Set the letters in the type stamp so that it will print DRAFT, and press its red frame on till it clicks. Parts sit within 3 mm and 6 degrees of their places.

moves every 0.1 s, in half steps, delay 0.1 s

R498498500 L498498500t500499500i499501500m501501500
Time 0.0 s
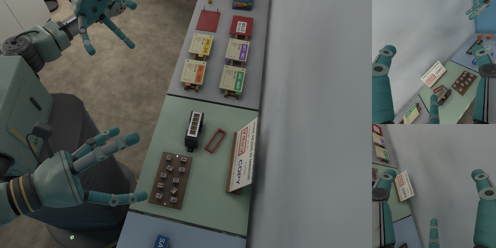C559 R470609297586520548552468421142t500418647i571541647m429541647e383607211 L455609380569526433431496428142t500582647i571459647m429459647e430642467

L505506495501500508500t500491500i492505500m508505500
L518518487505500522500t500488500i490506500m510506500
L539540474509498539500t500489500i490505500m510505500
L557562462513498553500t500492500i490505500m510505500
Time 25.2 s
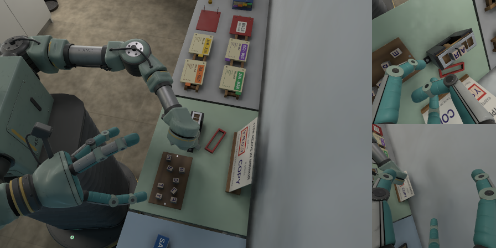C559 R470609297586520548552468421142t500418647i571541647m429541647e382607211 L497711356505593537519463591038t500472602i523487647m477487647e458645395

L447548380474490502500
L454554397476490499500
L468554428482492498500
L482546456488494500500
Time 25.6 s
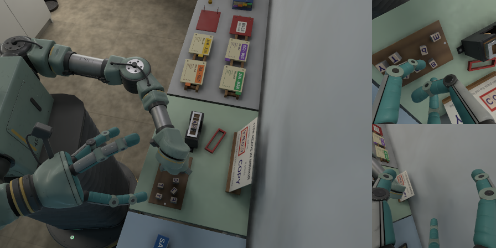C559 R470609297586520548552468421142t500418647i571541647m429541647e382606211 L488719335502597523513477597038t500472602i523487647m477487647e457655385

L491530481
hold
hold
hold
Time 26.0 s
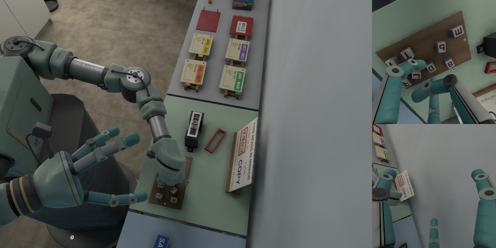C559 R470609297586520548552468421142t500418647i571541647m429541647e382606211 L486725329502598518510482598038t500472602i523487647m477487647e456660382

hold
L503506506498500498500
L509516509
L509526509
L505528507
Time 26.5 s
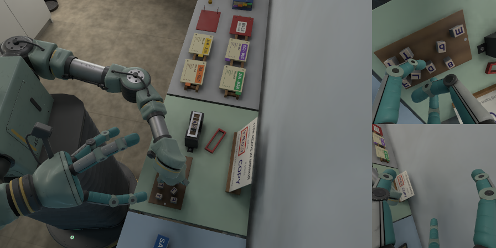C559 R470609297586520548552468421142t500418647i571541647m429541647e382606211 L487727329502599517510483598038t500472602i523487647m477487647e456661383

L501524504
L498518502
L498510500
hold
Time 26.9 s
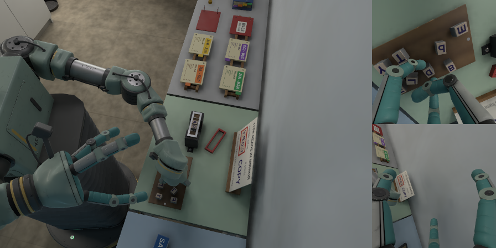C559 R470609297586520548552468421142t500418647i571541647m429541647e382606211 L488731330502599517510483598038t500472602i523487647m477487647e455664383

hold
hold
hold
hold
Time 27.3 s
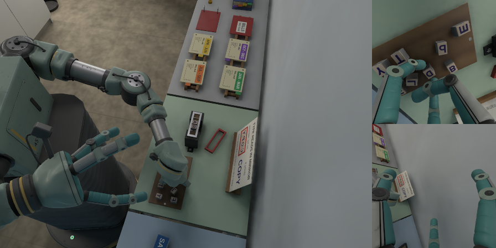C559 R470609297586520548552468421142t500418647i571541647m429541647e382606211 L488732330502599517510483598038t500472602i523487647m477487647e455665382

hold
L496496503
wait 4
Li494504500m506504500
hold
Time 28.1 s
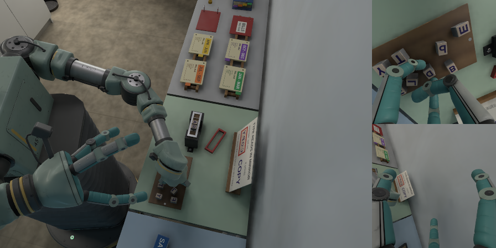C559 R470609297586520548552468421142t500418647i571541647m429541647e382606211 L488732330502599517510483598038t500472602i523487647m477487647e455665383

hold
Lm503501500
Li497501499
Li496501499m504501499
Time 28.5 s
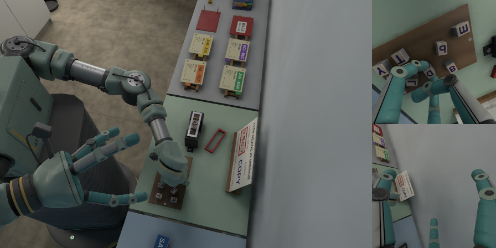C559 R470609297586520548552468421142t500418647i571541647m429541647e382606211 L488732330502599517510483598030t500472602i518490647m482490647e455665383

Li495501498m505501498
Li494501498m506501498
Li494500497m507501497
Li493500497m508501497
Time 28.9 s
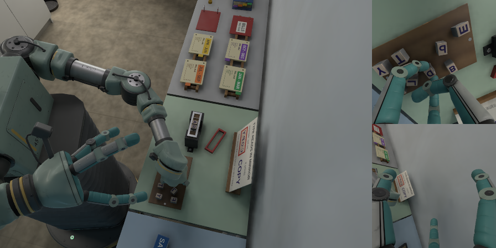C559 R470609297586520548552468421142t500418647i571541647m429541647e382606211 L488732330502599517510483598029t500472602i517491647m483491647e455665383

hold
hold
hold
hold
L499474506498504500500
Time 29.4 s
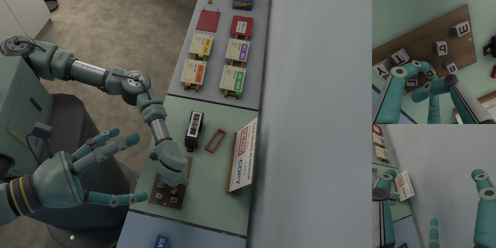C559 R470609297586520548552468421142t500418647i571541647m429541647e382606211 L488732330502599517510483598029t500472602i517490646m483491647e455665383

L501452510498512500500
L506436517498532502500
L509436521498556502500
L512442529497576505500
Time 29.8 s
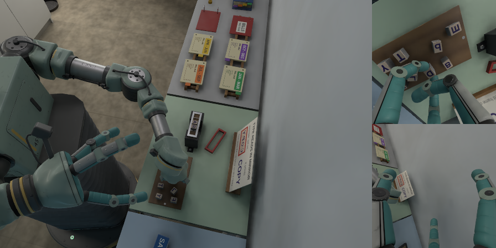C559 R470609297586520548552468421142t500418647i571541647m429541647e382606211 L489726331503599516517484597029t500472602i517490646m483491647e456661385

L515448534497586505500
L517454538497590506500
L517458538499592506500
L518462540499594506500
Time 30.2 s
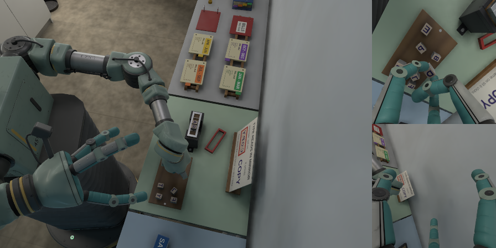C559 R470609297586520548552468421142t500418647i571541647m429541647e382606211 L491718336507599512559486580029t500472602i517490646m483491647e458653393

L518466540499594506500
L518470542501594506500
L518470542501592506500
L516474542503592504500
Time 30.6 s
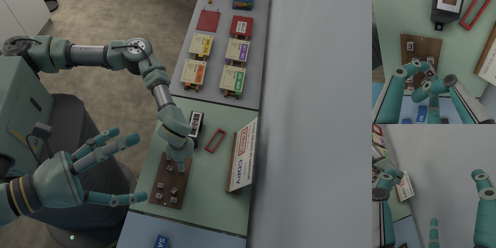C559 R470609297586520548552468421142t500418647i571541647m429541647e382607211 L495712342508599507592490537029t500472602i517490646m483491647e459646401

L514474541503592504500
L512478541503594504500
L514480542503594504500
L512482543505594503500
